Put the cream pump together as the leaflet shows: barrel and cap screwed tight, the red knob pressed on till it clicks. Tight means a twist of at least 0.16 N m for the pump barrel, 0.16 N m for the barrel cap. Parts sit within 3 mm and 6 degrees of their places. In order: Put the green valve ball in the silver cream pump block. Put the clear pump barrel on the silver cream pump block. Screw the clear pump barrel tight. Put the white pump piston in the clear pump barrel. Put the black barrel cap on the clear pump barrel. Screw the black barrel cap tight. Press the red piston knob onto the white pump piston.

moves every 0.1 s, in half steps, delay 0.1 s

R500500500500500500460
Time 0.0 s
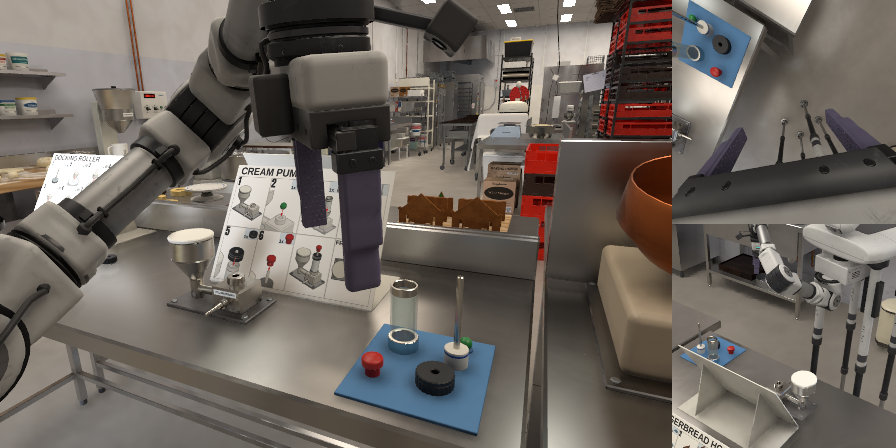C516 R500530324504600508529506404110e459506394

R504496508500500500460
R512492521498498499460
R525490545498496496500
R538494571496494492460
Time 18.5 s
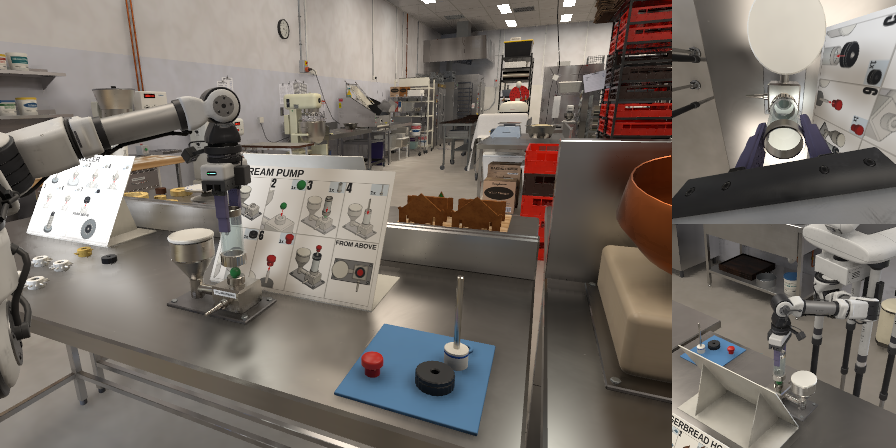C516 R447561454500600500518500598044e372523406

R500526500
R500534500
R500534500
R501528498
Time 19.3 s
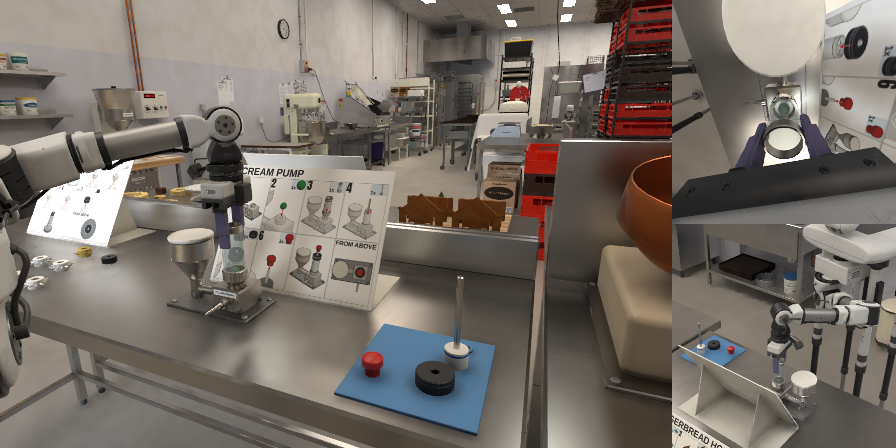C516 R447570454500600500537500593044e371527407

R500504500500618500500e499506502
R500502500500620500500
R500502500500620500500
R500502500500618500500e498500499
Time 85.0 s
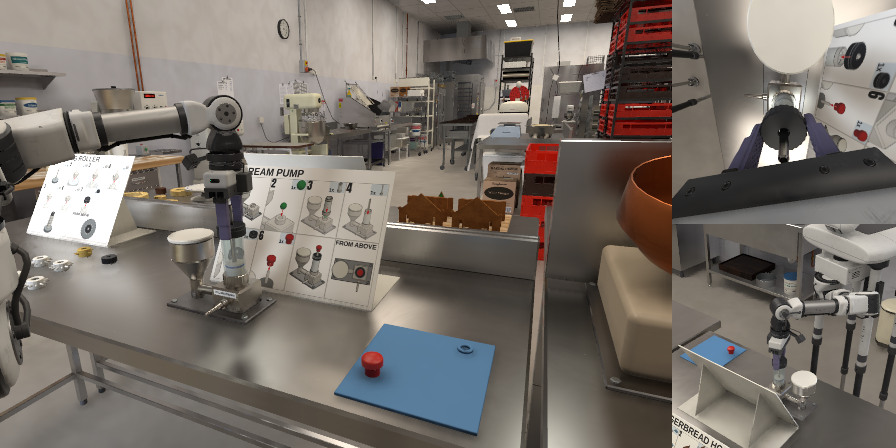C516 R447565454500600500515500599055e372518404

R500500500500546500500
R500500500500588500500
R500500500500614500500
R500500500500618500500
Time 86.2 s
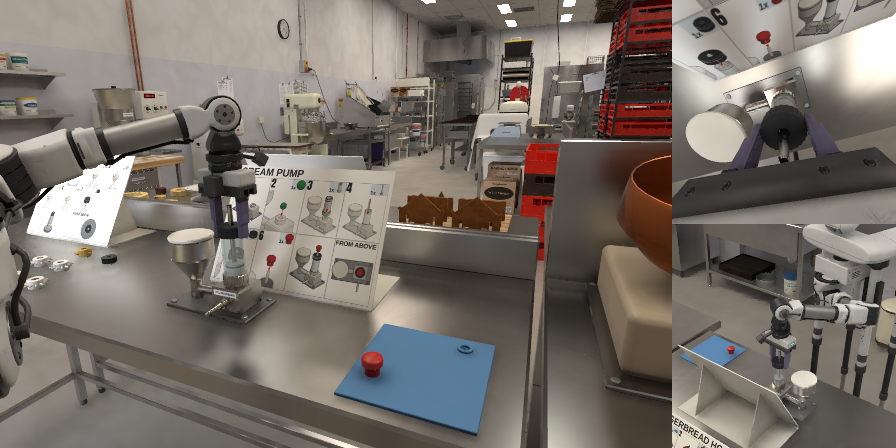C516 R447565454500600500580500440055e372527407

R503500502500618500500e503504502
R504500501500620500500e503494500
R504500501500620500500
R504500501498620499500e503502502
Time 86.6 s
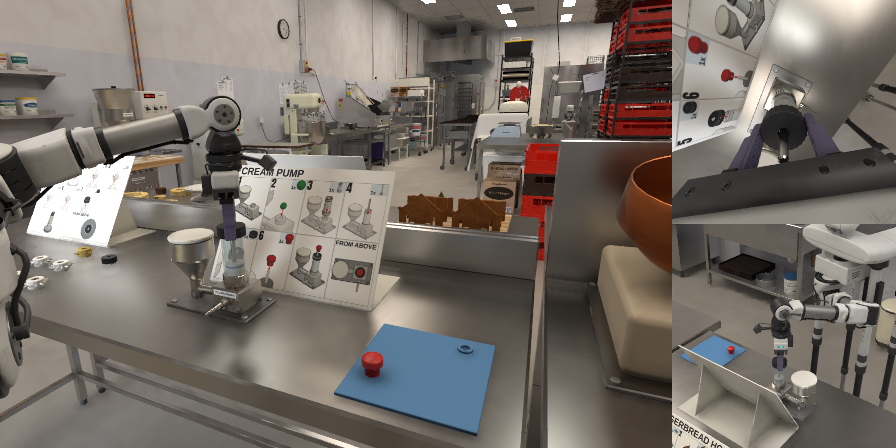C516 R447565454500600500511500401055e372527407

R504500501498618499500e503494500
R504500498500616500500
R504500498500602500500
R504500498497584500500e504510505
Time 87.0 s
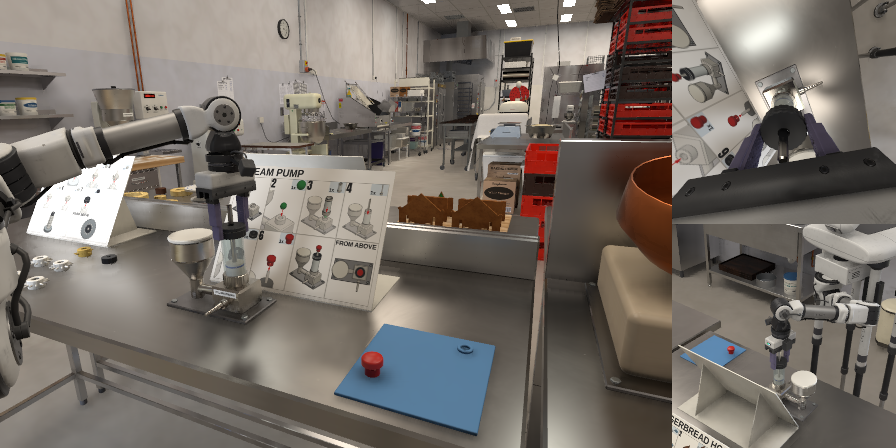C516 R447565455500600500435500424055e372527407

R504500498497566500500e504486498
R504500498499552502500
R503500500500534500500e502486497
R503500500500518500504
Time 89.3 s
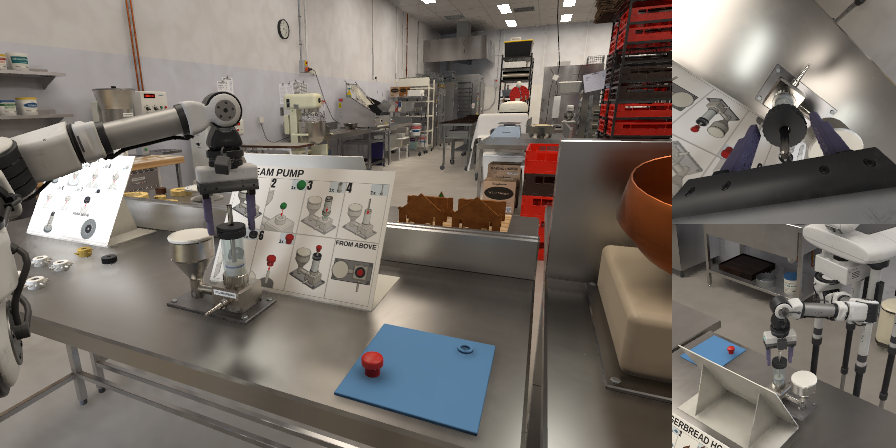C516 R447562454500600500409500459069e373524407

R545456454509476494500
R552474448511468491500
R554490448512464487500
R553496450512464487500
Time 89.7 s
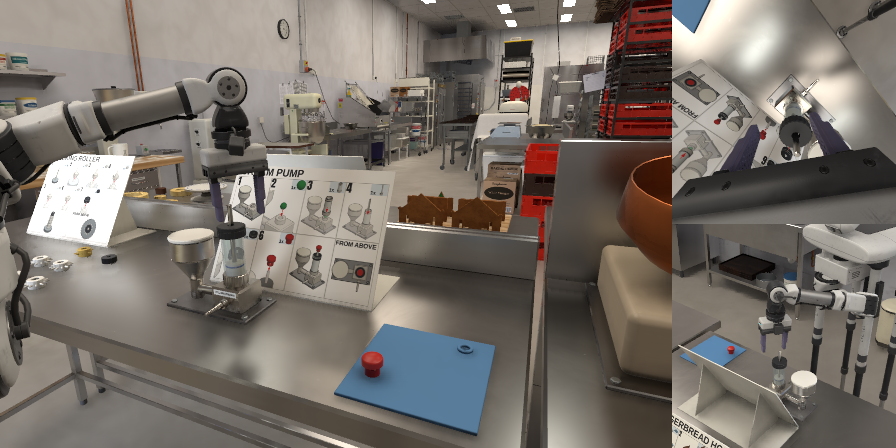C516 R455554446503600506416506445069e374518405

R550500450512464487494e503504502
R552504451510464485500e506512509
R551510453509464484494e508516513
R548512453507464483500e513520517
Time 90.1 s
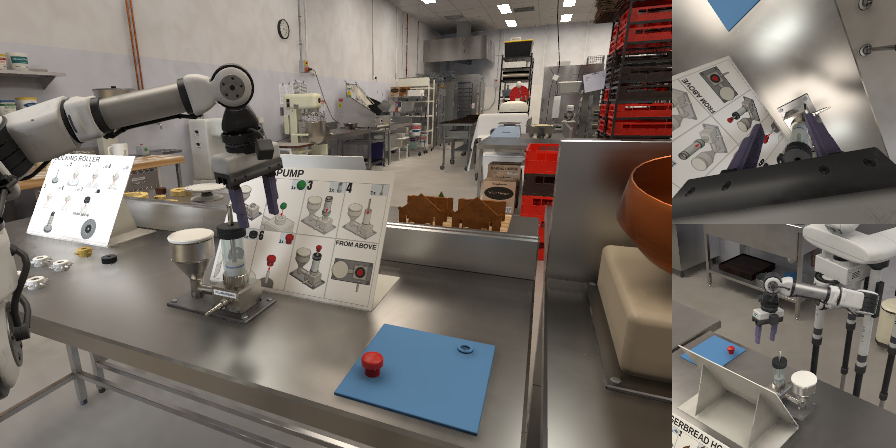C516 R466553436510598516434518427057e375517405

R547516455504464483500e516520516
R547518455500464483500
R547522455497464483500
R545524454496462485500e528508515
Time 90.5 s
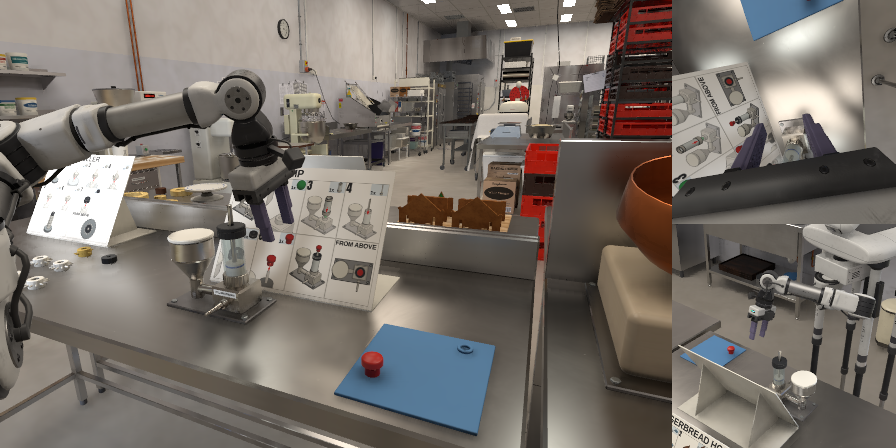C516 R476556427516596522457527414051e378519407

R544528453492462487503e537526527
R545532454488464486500e537524524
R544534455487464488500e537510517
R543536454485464490500
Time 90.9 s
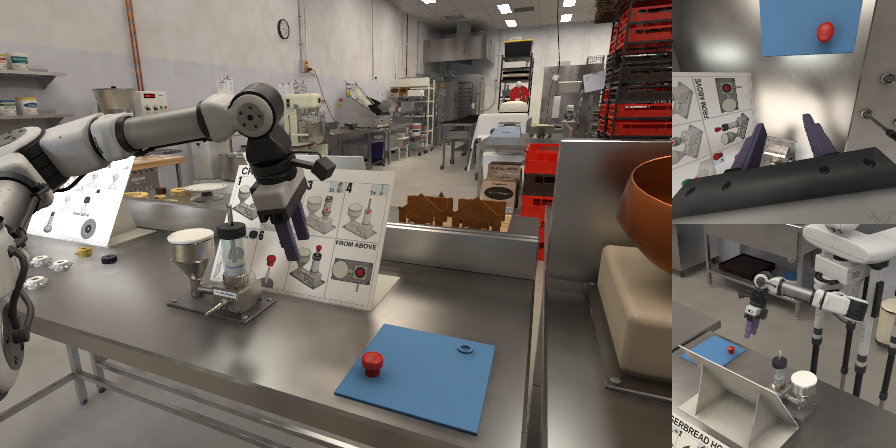C516 R485562417519596522484525405051e385522411

R543536454485464490500
R541540456485462490496
R544542455485462490500
R544544455485462490500
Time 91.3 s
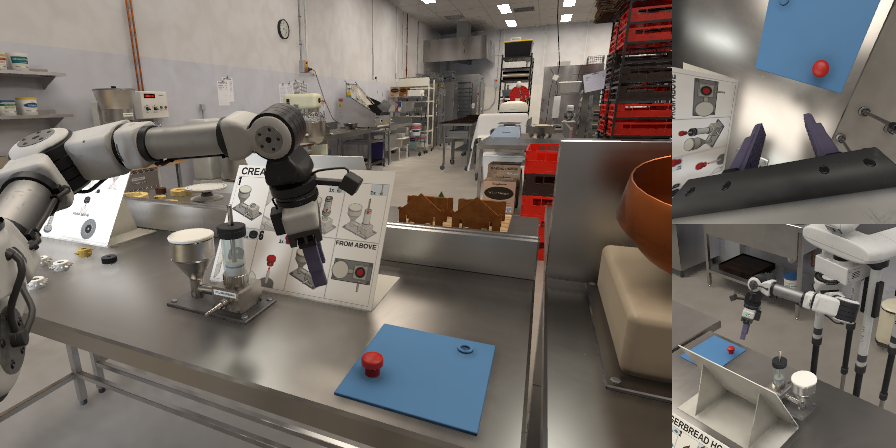C516 R495571407521596518514515402054e395523414

R545548454488464489500
R547550455491464489500
R547552455491464489500
R543550460493468490500
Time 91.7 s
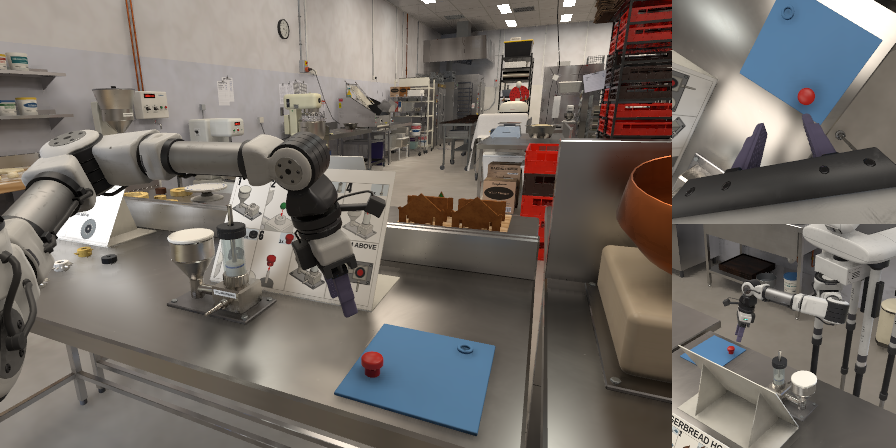C516 R503579399523596516537506407050e402524416

R535544468496476492500
R525534479497486493500
R513520489
hold
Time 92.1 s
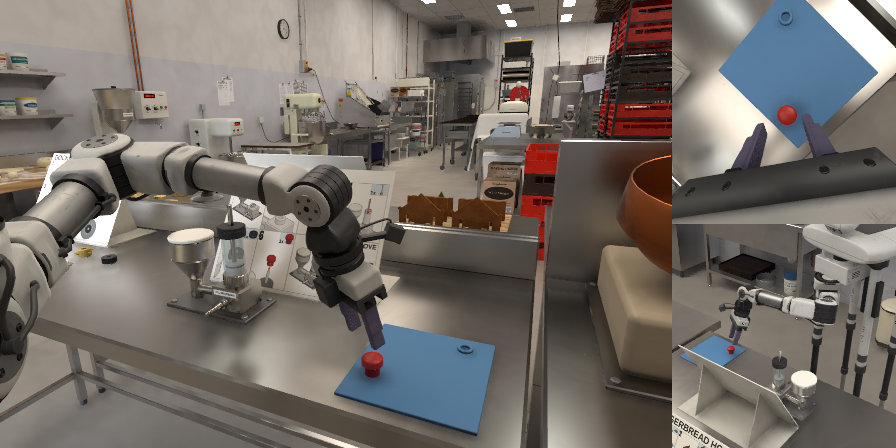C516 R511588392526595517553500415050e411525417

hold
hold
hold
R503512502
R505526503
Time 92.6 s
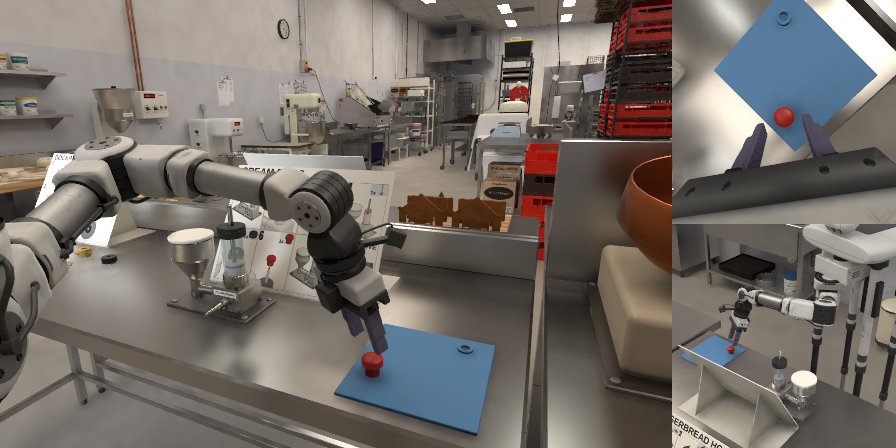C516 R511589392527595516553500415050e412526418

R508544506
R508552506
R507548505
R505534503
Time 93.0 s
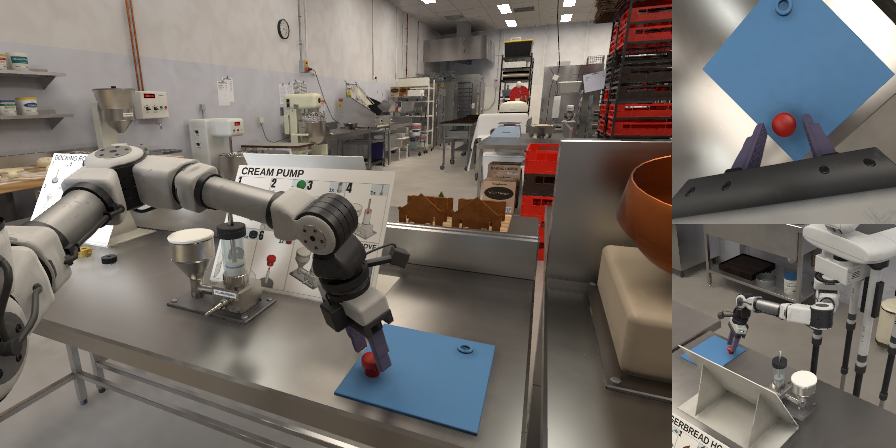C516 R512598393526595516553500415050e413530419

R502518501
hold
hold
R500500500500500500494
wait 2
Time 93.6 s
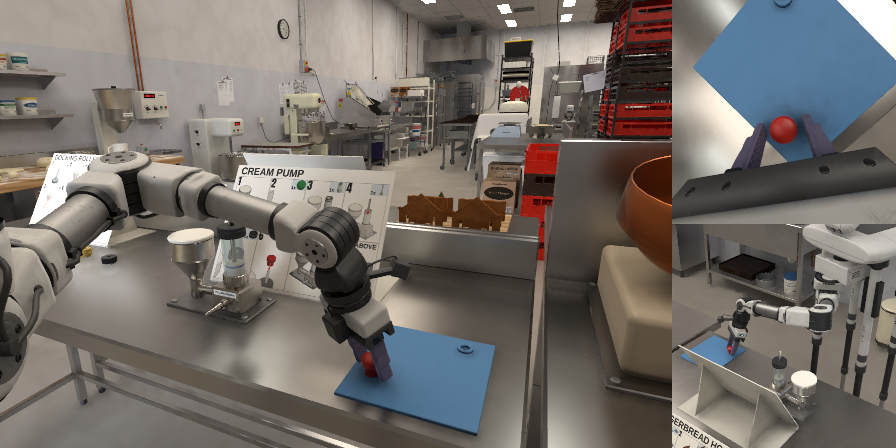C516 R513601393527595516553500415050e414532419

hold
hold
R500500500500500500494
hold
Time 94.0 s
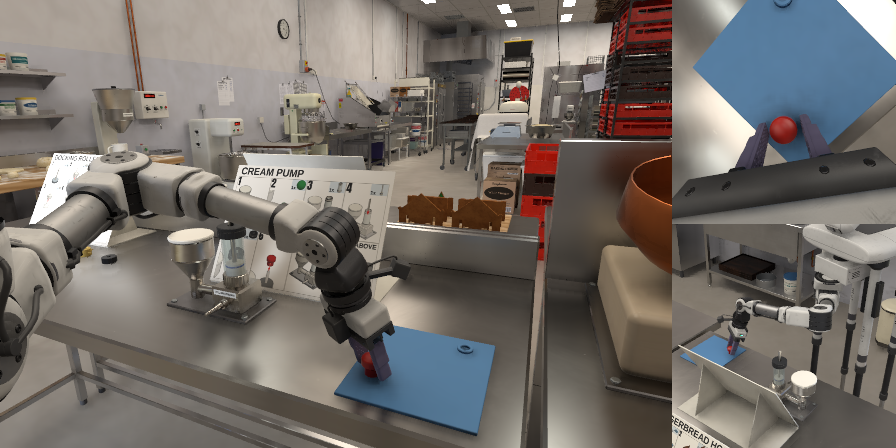C516 R513601393527595516553500415038e414532419

R500500500500500500494
hold
R500500500500500500494
hold
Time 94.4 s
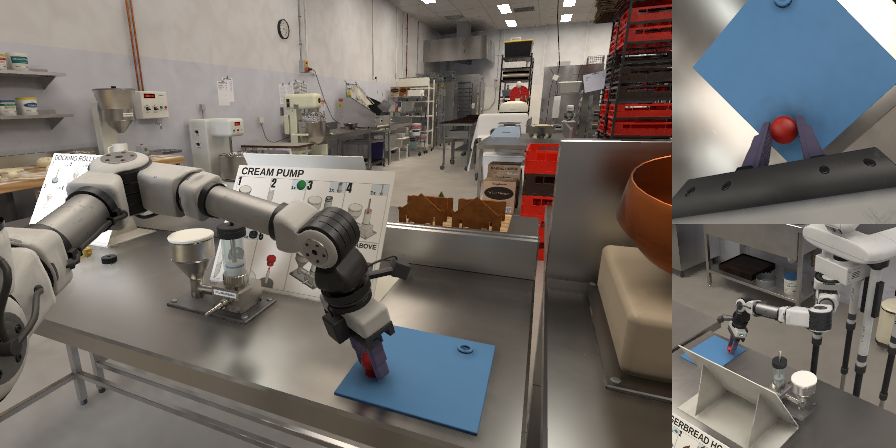C516 R513601393527595516553500415032e414532419

R500500500500500500494
R500498500
R497490500
R496480499
R495466497
R495458497
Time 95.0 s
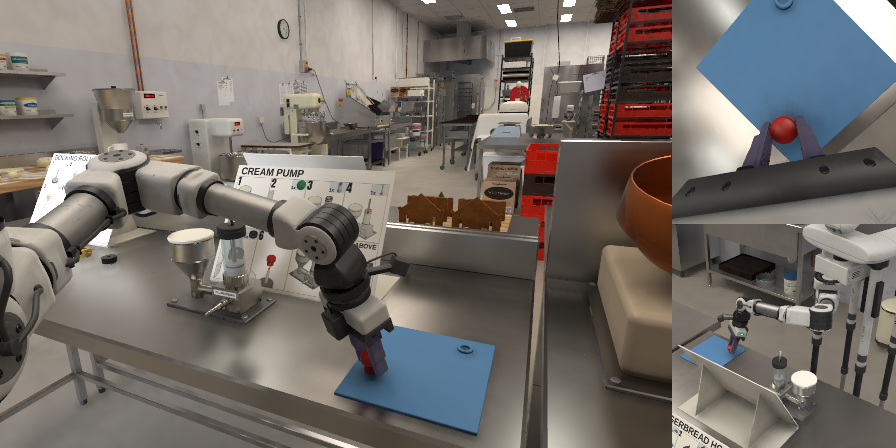C516 R512600393527595516553500415032e414531419

R497460498
R497472498
R498486499
hold
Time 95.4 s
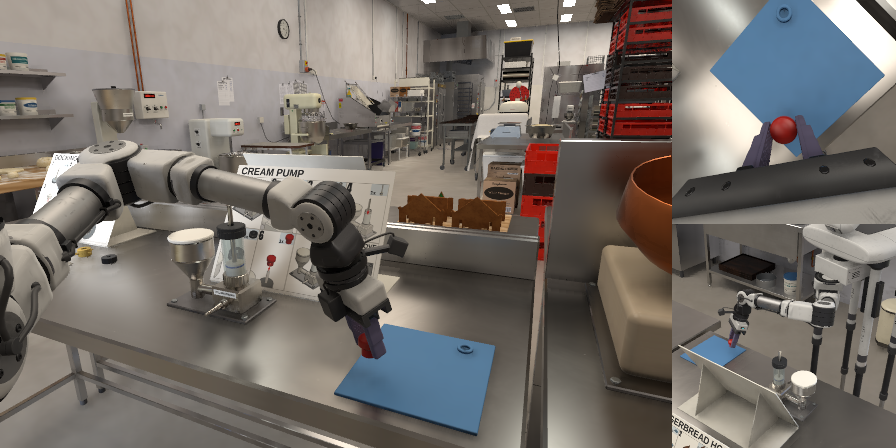C516 R512592393527595516553500415032e412527418

hold
R500500500
hold
R496492502
R490480507500498500500
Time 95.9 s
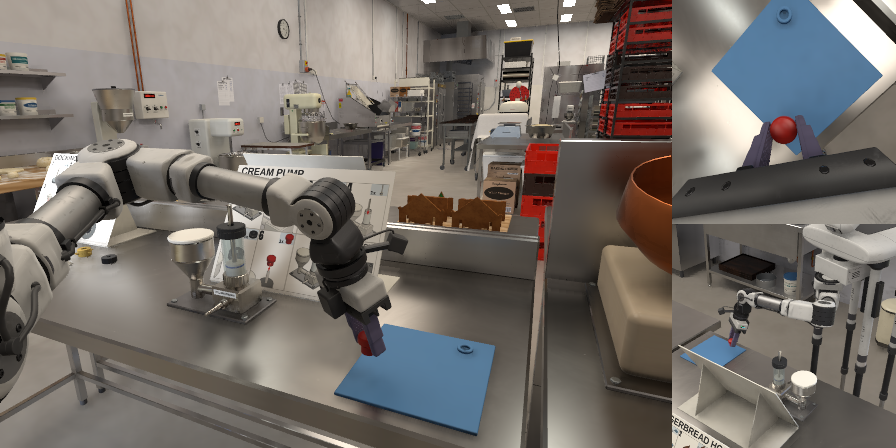C516 R512591393527595516553500415032e412527418

R477462518499494502500
R464444533499488502500
R450430546499482502500
R444424551499480502500e436482486
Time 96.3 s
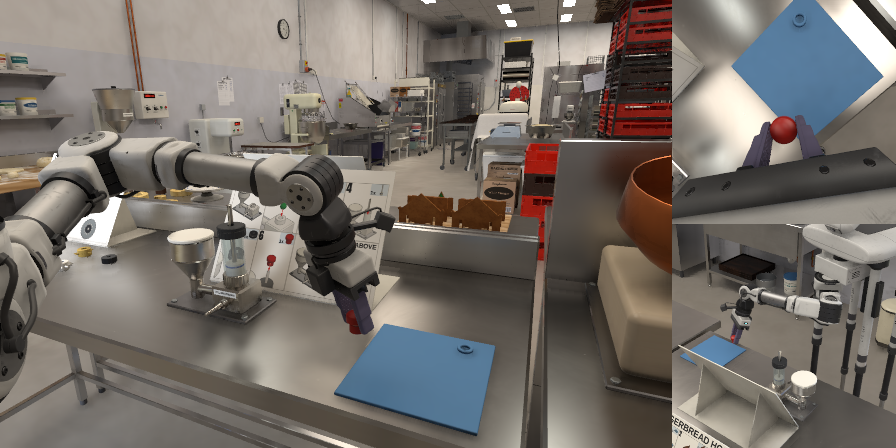C516 R506583397525595517558499418032e407524417

R442422554499478502500e443508494
R442424557499476502500e449508493
R441426559500474503500e449490486
R440426560500474503500
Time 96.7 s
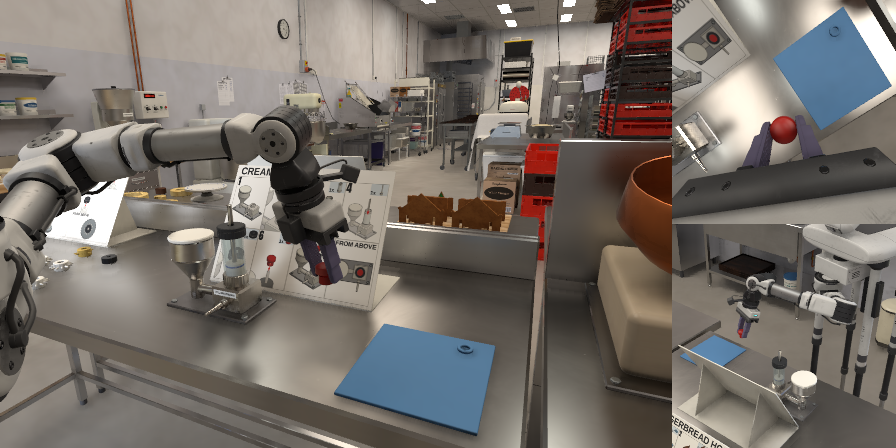C516 R494567408522596520570499428032e394523414

R439428562499474502500
R436434565500474500500
R432438567502474501500
R430444568502474501500
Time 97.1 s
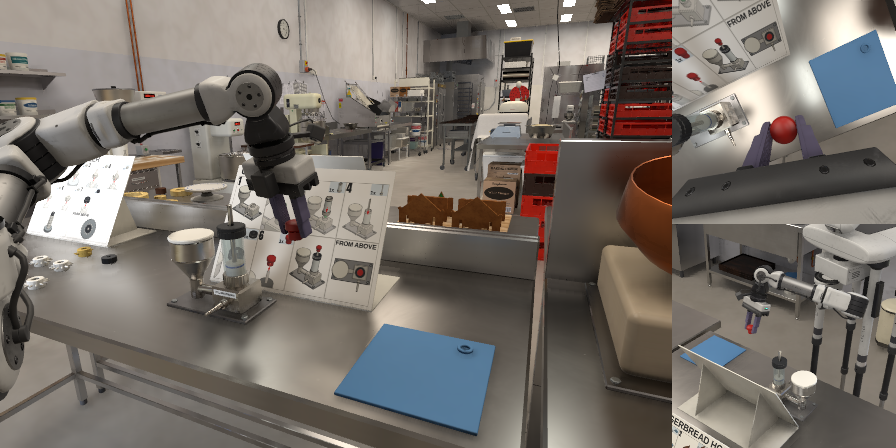C516 R481553421517596523582499442032e384518410

R430450570502474501500
R428458574502476501500
R425468577503476500500
R421478579503476500500
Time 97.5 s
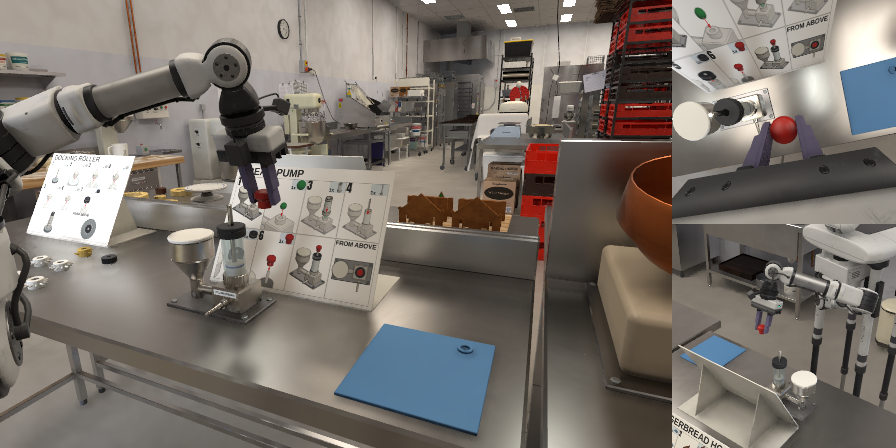C516 R467543436512596527590500457032e375515404

R423490577503478500500
R428500574501480498500
R440508560501486498500e475520494
R458514541502492501500
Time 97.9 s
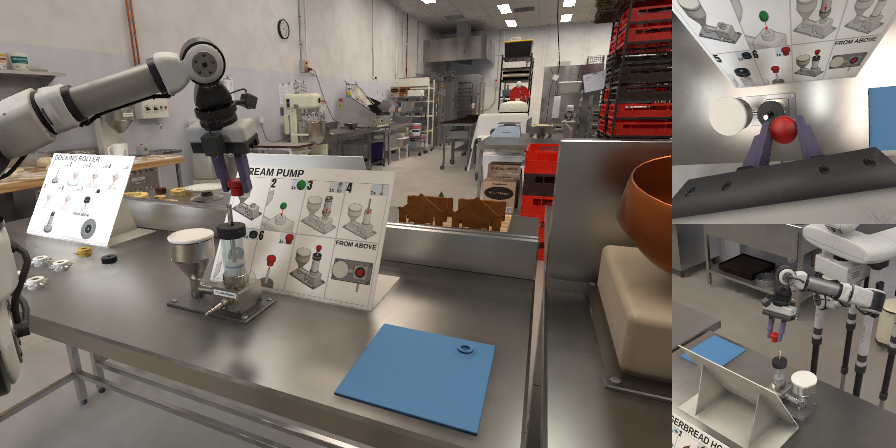C516 R452541451510595529596499471032e368516401

R477514523502496501500
hold
R498502503
hold
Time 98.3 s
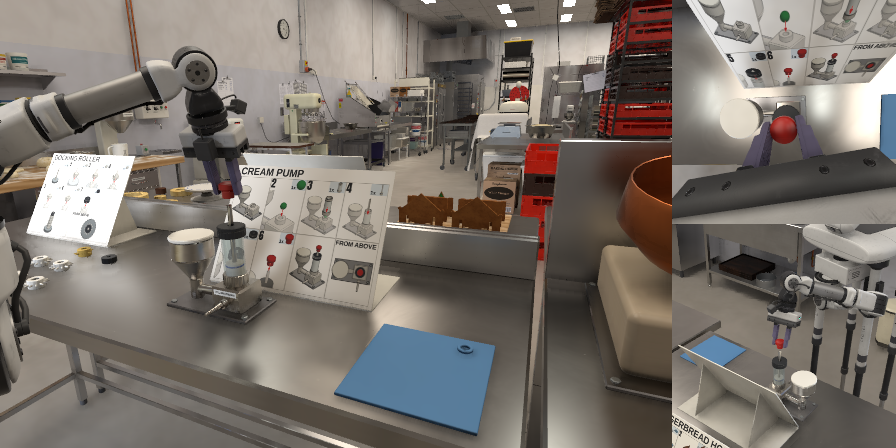C516 R447544455508595530597500474032e365519400

hold
R501510498
R500522500
R500530500
R500530500498500499500
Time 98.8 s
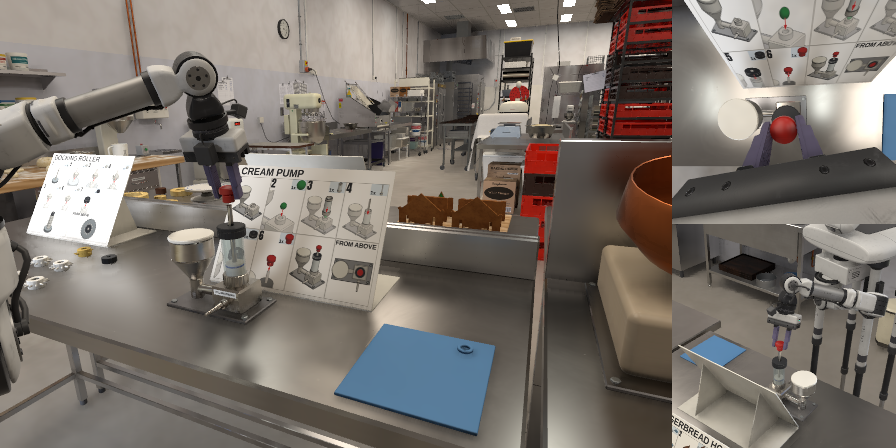C516 R447546455508595530596500474032e365520400

R500528500
R500524500
R500514500
hold
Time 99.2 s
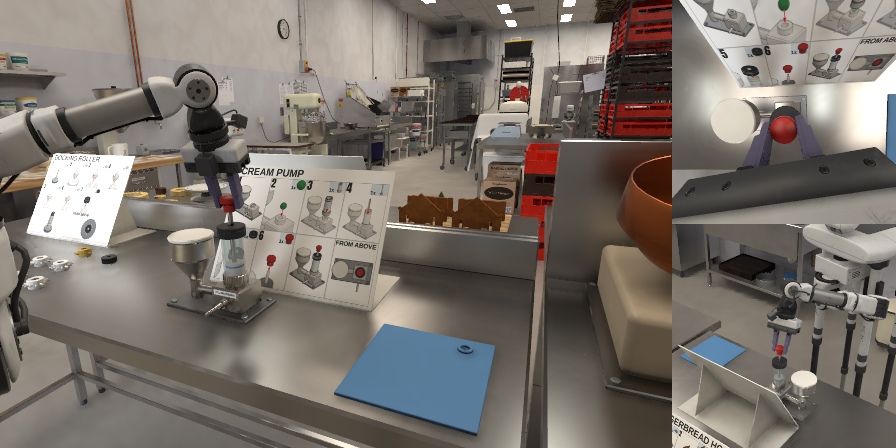C516 R447550455509595530596499474032e364523401

hold
R500504500
R500494500
R500486500
R500478500
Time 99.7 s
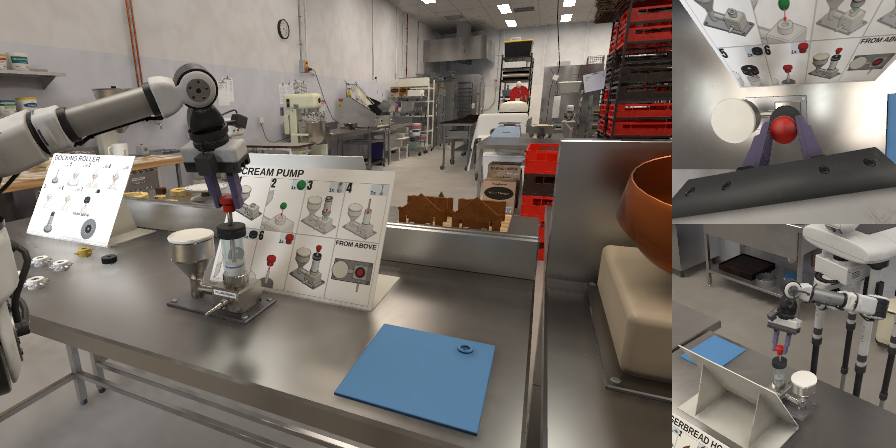C516 R447550455509595529596499474032e364523400

R500482500
hold
hold
hold
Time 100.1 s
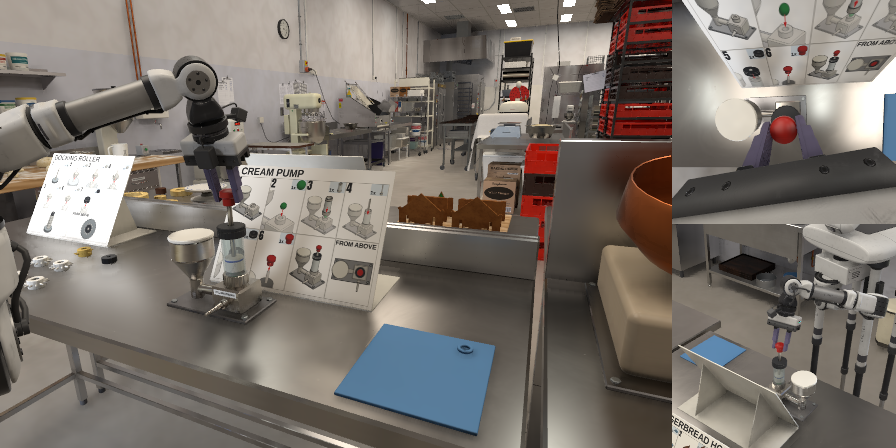C516 R447547455509595529596499474032e365521400

hold
R500506500
R500514500
R500518500
R500516500500500500522
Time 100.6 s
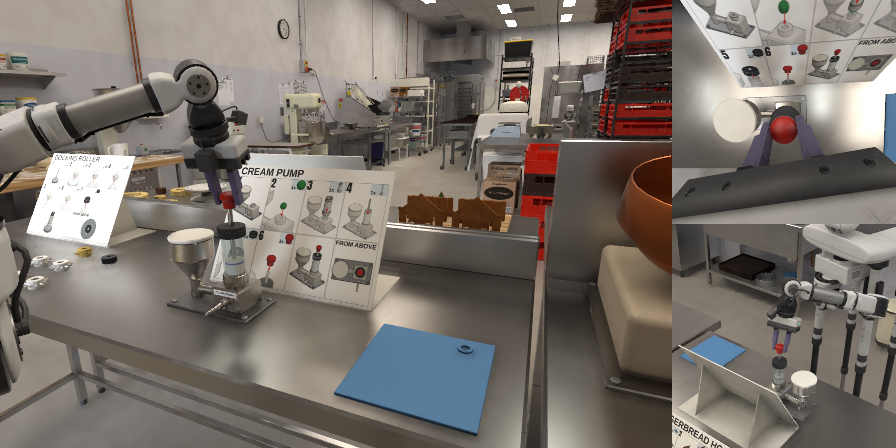C516 R447549455509595529596499474032e364522400

hold
R498504499
R500504500
hold
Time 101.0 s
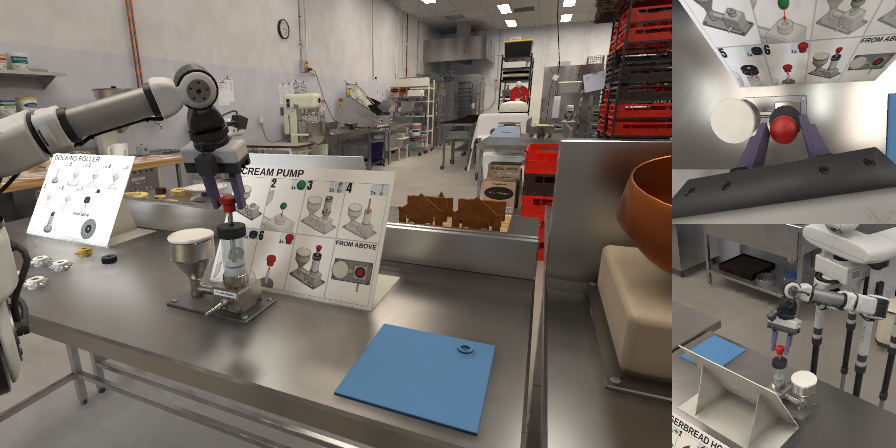C516 R447551455509595529596499474049e364523401

hold
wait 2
R500484497
R497466490
R492444477
